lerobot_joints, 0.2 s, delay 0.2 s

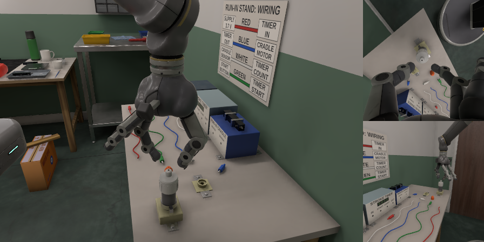R joints -67 38 -79 115 22 75 150, 522 46 934, 1 0 -100, -93 37 0, 40, tips 0 -33 175, 30 124 158, 0 29 177, -30 123 158. Torso joints 671. Camera 541 -381 1221, 1 90 -44, 100 -1 2
{"j1.pos": -66.7, "j2.pos": 37.9, "j3.pos": -78.7, "j4.pos": 114.7, "j5.pos": 21.5, "j6.pos": 75.2, "j7.pos": 150.0, "grip.pos": 26, "thumb_x.pos": 0.0, "thumb_y.pos": -33.4, "thumb_z.pos": 175.0, "index_x.pos": 30.3, "index_y.pos": 123.8, "index_z.pos": 157.6, "middle_x.pos": 0.0, "middle_y.pos": 29.4, "middle_z.pos": 177.0, "ring_x.pos": -30.3, "ring_y.pos": 123.3, "ring_z.pos": 157.9, "t1.pos": 671.1}

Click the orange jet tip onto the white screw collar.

{"j1.pos": -70.6, "j2.pos": 39.4, "j3.pos": -71.4, "j4.pos": 114.3, "j5.pos": 25.0, "j6.pos": 70.6, "j7.pos": 144.3, "grip.pos": 29, "thumb_x.pos": 0.0, "thumb_y.pos": -35.7, "thumb_z.pos": 175.4, "index_x.pos": 30.3, "index_y.pos": 125.1, "index_z.pos": 157.2, "middle_x.pos": 0.0, "middle_y.pos": 32.5, "middle_z.pos": 177.7, "ring_x.pos": -30.3, "ring_y.pos": 124.7, "ring_z.pos": 156.7, "t1.pos": 671.1}
